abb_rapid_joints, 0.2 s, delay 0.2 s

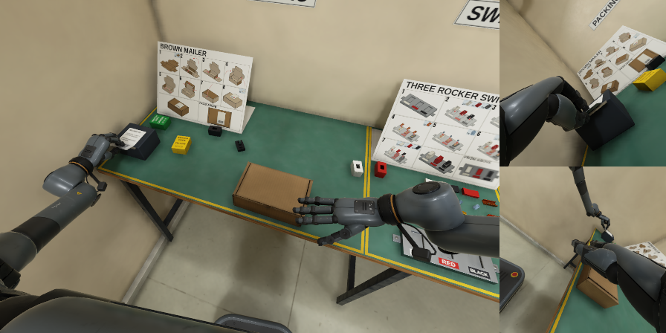R joints 81 85 -127 120 -12 20 63, 386 -156 957, 0 15 -99, 12 98 15, 45, tips 71 87 86, 33 143 96, 6 154 101, -22 147 93. L joints 5 53 -23 56 25 30 27, 600 576 909, 72 2 -69, -69 11 -71, 0, tips 17 -40 123, 24 -54 125, 6 -54 124, -13 -40 61. Torso joints 766. Base. Head 10 52. Camera 124 13 1514, 61 11 -79, 17 -98 0
T_ROB_R: MoveAbsJ [80.9,85.4,-127.4,120.3,-12.0,20.3,62.9], vmax, fine, tool0;
T_ROB_R: g_MoveTo 45.0;
T_ROB_R: Set_thumb [71.0,86.9,86.1];
T_ROB_R: Set_index [33.4,143.2,96.3];
T_ROB_R: Set_middle [5.6,153.6,101.1];
T_ROB_R: Set_ring [-22.2,147.4,93.4];
T_ROB_L: MoveAbsJ [4.5,53.0,-22.5,56.4,25.1,30.2,27.1], vmax, fine, tool0;
T_ROB_L: g_MoveTo 0.0;
T_ROB_L: Set_thumb [16.6,-39.6,123.0];
T_ROB_L: Set_index [24.1,-54.4,125.1];
T_ROB_L: Set_middle [5.6,-54.0,123.9];
T_ROB_L: Set_ring [-13.2,-40.3,61.0];
Set_torso [765.8];
Set_base [0.0,0.0,0.0];
Set_head [10.0,51.9];

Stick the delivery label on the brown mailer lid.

T_ROB_R: MoveAbsJ [81.0,85.7,-127.5,120.7,-12.2,20.2,62.8], vmax, fine, tool0;
T_ROB_R: g_MoveTo 45.6;
T_ROB_R: Set_thumb [71.1,87.5,86.1];
T_ROB_R: Set_index [33.6,145.7,93.3];
T_ROB_R: Set_middle [5.6,157.0,96.5];
T_ROB_R: Set_ring [-22.0,147.5,93.3];
T_ROB_L: MoveAbsJ [0.3,54.5,-19.4,61.8,25.0,28.1,27.0], vmax, fine, tool0;
T_ROB_L: Set_thumb [18.3,-50.4,118.9];
T_ROB_L: Set_index [23.3,-45.9,121.4];
T_ROB_L: Set_middle [5.6,-49.1,120.9];
T_ROB_L: Set_ring [-13.3,-41.4,57.0];
